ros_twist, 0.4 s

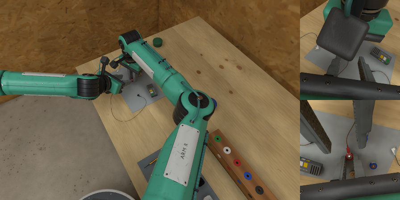R 725 -131 26, -8 4 -100, 52 85 -1, 16. L 680 -103 69, 66 -41 -63, -53 -85 0, 39. Camera 190 -278 725, 51 7 -86, 9 -100 -2

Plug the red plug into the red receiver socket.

right_twist: {linear: {x: -0.001, y: 0.001, z: -0.025}, angular: {x: 0.00, y: 0.00, z: 0.00}}
right_gripper: {position: 0.000}
left_twist: {linear: {x: -0.061, y: 0.038, z: 0.081}, angular: {x: 0.00, y: 0.00, z: 0.00}}
left_gripper: {position: 0.045}
